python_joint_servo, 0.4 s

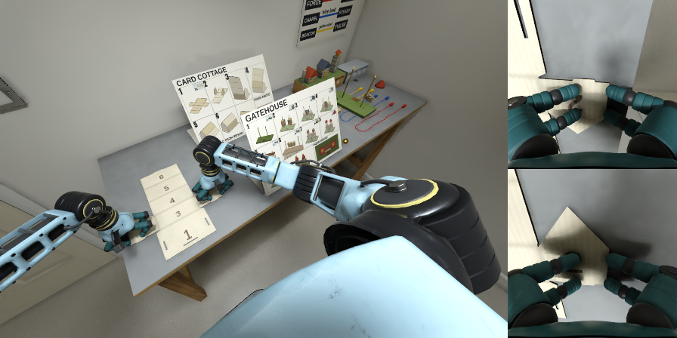R joints 38 23 -46 80 46 -91 127, 503 -140 -6, 0 10 -100, -3 -99 -10, 29, tips 19 -22 109, 19 23 108, -19 23 109, -19 -23 109. L joints 70 31 -95 77 -100 68 136, 510 135 -6, -1 -10 -99, 1 99 -10, 29, tips 19 23 108, 19 -22 109, -19 -22 109, -19 23 108. Torso joints 737. Base. Camera 113 -44 611, 51 -36 -78, -58 -81 0
right.servo_j([0.659, 0.403, -0.796, 1.398, 0.799, -1.594, 2.225])
right.gripper.move(0.029)
right.move_thumb(0.019, -0.022, 0.109)
right.move_index(0.019, 0.023, 0.108)
right.move_middle(-0.019, 0.023, 0.109)
right.move_ring(-0.019, -0.023, 0.109)
left.servo_j([1.214, 0.547, -1.650, 1.348, -1.743, 1.181, 2.382])
left.gripper.move(0.029)
left.move_thumb(0.019, 0.023, 0.108)
left.move_index(0.019, -0.022, 0.109)
left.move_middle(-0.019, -0.022, 0.109)
left.move_ring(-0.019, 0.023, 0.108)
torso.move(0.737)
base.move(0.000, 0.000, 0.000)

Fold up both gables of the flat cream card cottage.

right.servo_j([0.664, 0.405, -0.789, 1.425, 0.808, -1.621, 2.237])
right.gripper.move(0.030)
right.move_index(0.019, 0.023, 0.110)
right.move_middle(-0.019, 0.023, 0.110)
left.servo_j([1.227, 0.556, -1.643, 1.376, -1.737, 1.195, 2.396])
left.move_thumb(0.019, 0.023, 0.110)
left.move_index(0.019, -0.023, 0.109)
left.move_middle(-0.019, -0.023, 0.109)
left.move_ring(-0.019, 0.022, 0.110)
